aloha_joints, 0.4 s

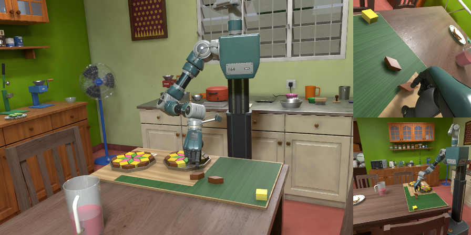R joints 18 36 -39 106 21 -74 40, 484 -140 822, -16 -1 -99, 99 4 -16, 28, tips 15 18 124, 15 77 126, 6 44 74, -10 40 66, -22 39 59. Torso joints 781. Base. Camera 1658 109 1302, -94 -27 -22, -26 96 -6
[0.313, 0.630, -0.689, 1.846, 0.370, -1.291, 0.706, 0.29, 0.015, 0.018, 0.124, 0.015, 0.077, 0.126, 0.006, 0.044, 0.074, -0.010, 0.040, 0.066, -0.022, 0.039, 0.059, 0.781, 0.000, 0.000, 0.000]

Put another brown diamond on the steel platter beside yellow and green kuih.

[0.376, 0.351, -0.734, 1.682, 0.014, -1.402, 0.996, 0.28, 0.015, 0.018, 0.124, 0.015, 0.076, 0.126, 0.006, 0.044, 0.074, -0.010, 0.040, 0.066, -0.022, 0.039, 0.059, 0.781, 0.000, 0.000, 0.000]
